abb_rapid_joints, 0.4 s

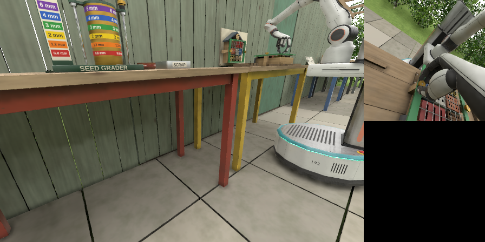R joints 23 25 87 -57 138 120, 448 -208 919, -5 2 -100, -96 26 6, 17, tips 22 46 177, 34 85 178, 9 86 178, -14 61 79, -32 60 72. Torso joints 399. Base. Camera 29 1580 807, 66 -67 -33, -71 -70 -2
MoveAbsJ [22.9,25.3,86.9,-57.4,137.7,119.9], vmax, fine, tool0;
g_MoveTo 17.5;
Set_thumb [22.2,46.4,176.7];
Set_index [33.8,84.5,178.0];
Set_middle [8.9,85.8,178.4];
Set_ring [-14.4,60.9,79.4];
Set_little [-31.6,59.9,72.0];
Set_torso [398.6];
Set_base [0.0,0.0,0.0];

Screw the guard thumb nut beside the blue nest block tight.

MoveAbsJ [22.8,25.2,87.0,-57.4,137.7,119.9], vmax, fine, tool0;
g_MoveTo 24.8;
Set_thumb [22.4,41.7,176.5];
Set_index [34.5,89.0,177.7];
Set_middle [9.2,90.8,178.7];
Set_ring [-14.4,59.8,80.4];
Set_little [-30.9,59.1,72.9];
Set_base [0.1,0.0,0.0];
